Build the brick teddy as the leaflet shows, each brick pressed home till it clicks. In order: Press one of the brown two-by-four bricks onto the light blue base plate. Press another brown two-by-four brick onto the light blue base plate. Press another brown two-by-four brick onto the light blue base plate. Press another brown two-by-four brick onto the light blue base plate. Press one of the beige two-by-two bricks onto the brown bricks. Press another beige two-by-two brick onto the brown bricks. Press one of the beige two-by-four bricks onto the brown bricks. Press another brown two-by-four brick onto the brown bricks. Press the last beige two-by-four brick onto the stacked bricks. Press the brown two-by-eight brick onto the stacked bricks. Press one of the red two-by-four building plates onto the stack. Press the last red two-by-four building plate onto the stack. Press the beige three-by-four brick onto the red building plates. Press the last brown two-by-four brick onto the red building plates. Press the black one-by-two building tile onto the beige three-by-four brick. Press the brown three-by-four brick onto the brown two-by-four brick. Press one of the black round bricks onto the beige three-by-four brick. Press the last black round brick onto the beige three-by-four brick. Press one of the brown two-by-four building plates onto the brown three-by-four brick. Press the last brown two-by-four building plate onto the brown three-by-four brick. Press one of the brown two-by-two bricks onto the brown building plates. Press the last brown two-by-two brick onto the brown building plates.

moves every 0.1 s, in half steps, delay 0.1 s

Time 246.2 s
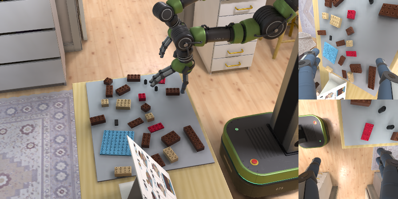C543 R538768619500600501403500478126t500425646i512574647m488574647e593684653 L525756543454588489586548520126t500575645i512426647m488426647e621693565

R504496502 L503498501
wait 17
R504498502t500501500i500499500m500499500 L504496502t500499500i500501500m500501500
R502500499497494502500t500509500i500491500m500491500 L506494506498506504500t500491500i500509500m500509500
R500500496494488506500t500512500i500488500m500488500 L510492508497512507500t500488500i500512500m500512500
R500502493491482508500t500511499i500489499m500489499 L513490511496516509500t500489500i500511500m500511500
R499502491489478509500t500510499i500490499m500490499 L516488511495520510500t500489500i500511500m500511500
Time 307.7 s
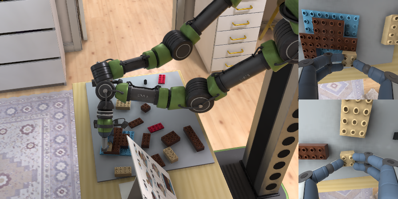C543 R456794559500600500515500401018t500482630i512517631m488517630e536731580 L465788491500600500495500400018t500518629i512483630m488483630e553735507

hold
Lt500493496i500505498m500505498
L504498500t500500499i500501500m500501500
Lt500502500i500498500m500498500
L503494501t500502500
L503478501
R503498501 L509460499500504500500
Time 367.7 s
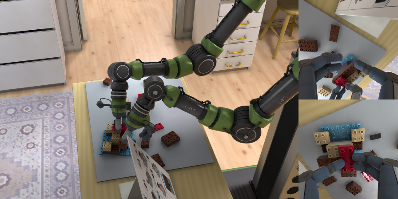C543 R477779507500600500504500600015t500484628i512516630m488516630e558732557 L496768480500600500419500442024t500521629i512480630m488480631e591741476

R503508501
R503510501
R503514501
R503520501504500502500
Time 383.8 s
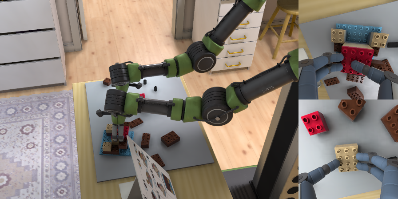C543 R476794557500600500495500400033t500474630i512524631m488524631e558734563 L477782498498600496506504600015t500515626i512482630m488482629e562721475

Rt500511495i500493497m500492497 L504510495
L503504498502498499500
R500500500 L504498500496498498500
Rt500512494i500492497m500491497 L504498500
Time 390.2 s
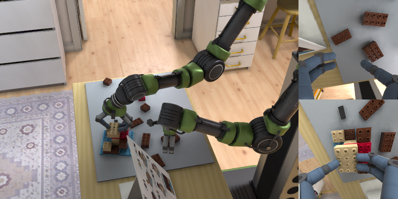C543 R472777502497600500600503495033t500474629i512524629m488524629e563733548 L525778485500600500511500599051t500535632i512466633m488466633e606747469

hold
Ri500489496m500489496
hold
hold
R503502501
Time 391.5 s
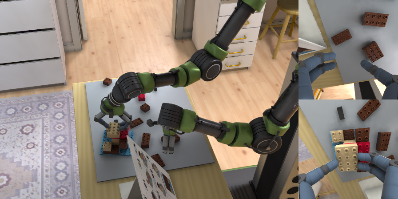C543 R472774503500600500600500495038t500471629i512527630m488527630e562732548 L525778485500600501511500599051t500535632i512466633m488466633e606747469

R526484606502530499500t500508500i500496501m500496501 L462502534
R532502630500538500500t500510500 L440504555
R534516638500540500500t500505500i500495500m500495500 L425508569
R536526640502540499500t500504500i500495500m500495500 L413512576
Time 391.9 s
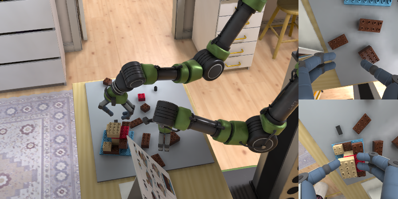C543 R476771519500600499598500479028t500478629i512524631m488524631e568738557 L518779491500600500511500599051t500535632i512466633m488466633e598745471

R532528630502538499500i500495500m500495500 L419522570
R530528615502534499500t500502499i500499499m500499499 L433530559
R524522593502526499500t500506497i500497498m500497498 L455536541
R520518567502520499500t500501500i500499500m500499500 L477536521
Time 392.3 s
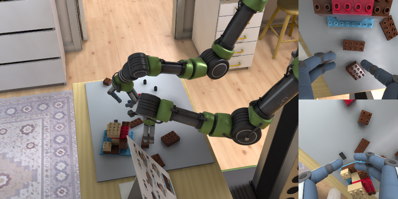C543 R480776540500600499591500458021t500481629i512519630m488520630e575743565 L505783502500600500511500599051t500535632i512466633m488466633e587740475

R513510544t500503499i500497500m500497500 L492530507
R508506521501506502500t500504498i500496499m500495499
R505502509t500498502i500500501m500499501 L502506499
Rt500496502i500501501m500501501
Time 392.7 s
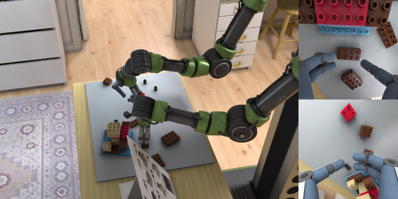C543 R482778548500600500588500452013t500486627i512516629m488516629e577744567 L503788504500600500511500599051t500535632i512466633m488466633e586739475

Rt500496502
hold
L503502501
L502512499
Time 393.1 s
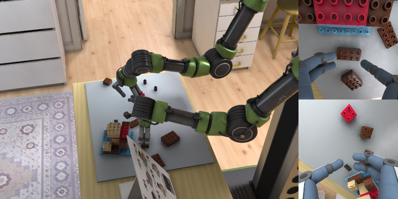C543 R482778548500600500588500452019t500481629i512517630m488517631e577744567 L503788504500600500511500599051t500535632i512466633m488466633e587739475

L502526499499500498500
L502532499
L502530499
L502520499
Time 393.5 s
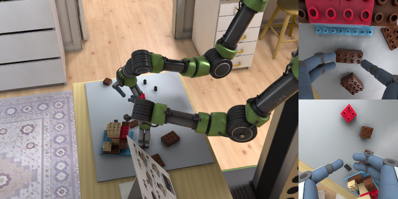C543 R482778548500600500588500452019t500481629i512517630m488517631e577744567 L503792504500600500511500599051t500535632i512466633m488466633e586739475

L502512499
hold
hold
hold
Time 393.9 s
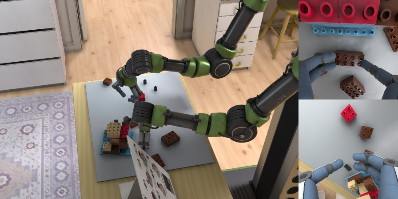C543 R482778548500600500588500452019t500481629i512517630m488517631e577744567 L503794504500600500511500599051t500535632i512466633m488466633e586739475

Li500504497m500504497
L503502501i500505497m500505497
Li500500499m500499500
Lt500493498i500502500m500502500
Lt500488496i500506499m500506499
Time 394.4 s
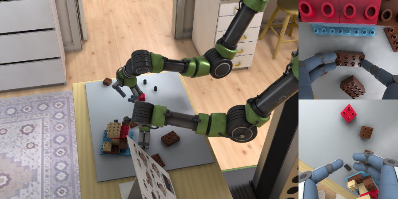C543 R482778548500600500588500452019t500481629i512517630m488517631e577744567 L502794504500600500511500599051t500535631i512467632m488467632e586739475

Lt500485494i500511497m500511497
Lt500486495
Lm500512496
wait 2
L502484499
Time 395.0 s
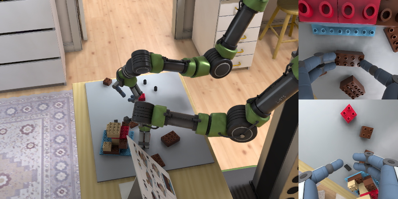C543 R482778548500600500588500452019t500481629i512517630m488517631e577744567 L502794504500600500511500599049t500533631i512467632m488467632e586739475

L500464500
L490432499500498500500
L477408497
L456394494500496500500
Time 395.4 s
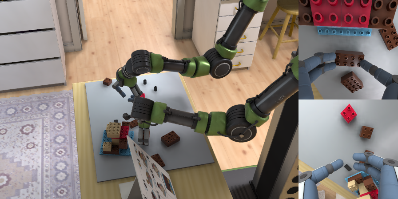C543 R482778548500600500588500452019t500481629i512517630m488517631e577744567 L501785504500600500510500599049t500533631i512467632m488467632e584738475

L437392492500494500500
L419398490500492500500
L417412490500492500500
L437458492
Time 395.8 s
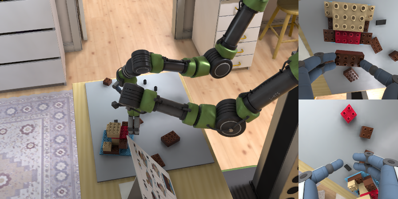C543 R482778548500600500588500452019t500481629i512517630m488517631e577744567 L489769502500600500506500600049t500533631i512467632m488467632e572730476

L462506495
L486538497
L496540498
L502526499
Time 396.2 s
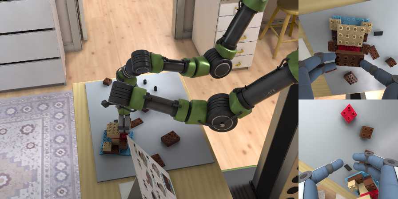C543 R482778548500600500588500452019t500481629i512517630m488517631e577744567 L484771502501600500505500600049t500533631i512467632m488467632e568727476

hold
hold
hold
hold
hold
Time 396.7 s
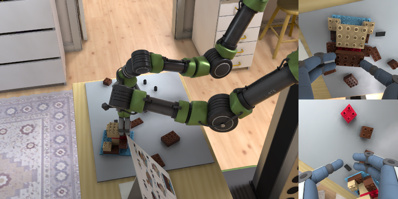C543 R482778548500600500588500452019t500481629i512517630m488517631e577744567 L484773502500600500505500600049t500533631i512467632m488467632e568727476

hold
L503498498
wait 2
L495500499
L490502499
L488504500
L493506500
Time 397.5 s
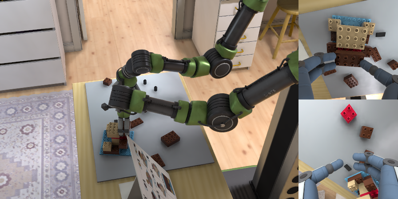C543 R482778548500600500588500452019t500481629i512517630m488517631e577744567 L482773501500600500505500600049t500533631i512467632m488467632e567726476

L496506500
L500506500
L502506499
L502506499
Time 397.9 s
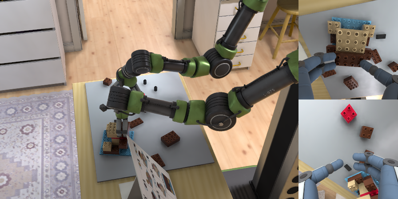C543 R482778548500600500588500452019t500481629i512517630m488517631e577744567 L481775501500600500505500600049t500533631i512467632m488467632e567725476

L502510499
L503514501
L503520501498498501500
R500498500 L503528501496498500500
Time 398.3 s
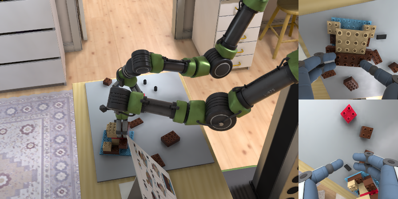C543 R482778548500600500588500452019t500481629i512517630m488517631e577744567 L481775501500600501505499600049t500533630i512467632m488467632e566725475

L503536501495500499500
L503540501492500498500
L504542500489500497500
L503540498487500498500
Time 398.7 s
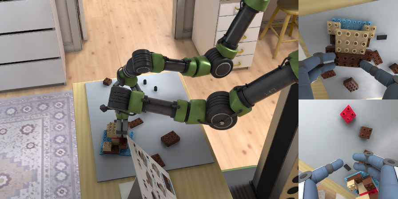C543 R483778548499600500588501452019t500481629i512517630m488517631e577744567 L481776502499600498505502600050t500532628i512465632m488465631e566724476

L503540498498500497500
L504540495510500497500
L503538493521500496500
L503538493524500497500
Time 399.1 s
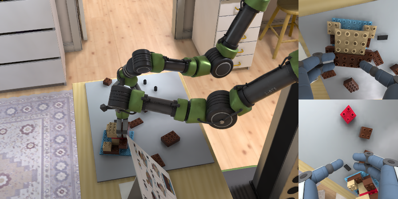C543 R483778548499600500588501452019t500481629i512517630m488517631e577744567 L481776502499600500505500600050t500533628i512465631m488465630e566725475

L503528498516498495500
L504520500502498496500
L504504502491500496500t500484495i500510500m500510500
L505500504486500499500
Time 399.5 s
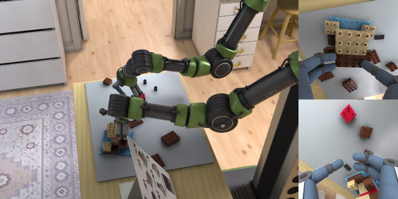C543 R482778548500600500588500452019t500481629i512517630m488517631e577744567 L481777501500600507505493600050t500535630i512468630m488468629e566725474

L505498504488500500500
hold
Li500512496m500512496
hold
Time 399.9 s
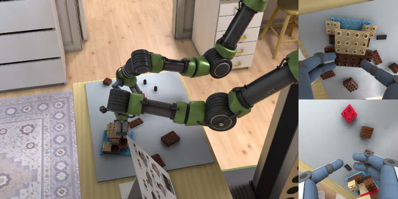C543 R482778548500600500588500452019t500481629i512517630m488517631e577744567 L481776502500600501505499600050t500533630i512467632m488467632e567725475

hold
L504502500497500499500t500493498i500506498m500506498
L504500500t500499500i500500501m500500501
Lt500502502i500498502m500498502
L503496498t500503504i500497504m500497504
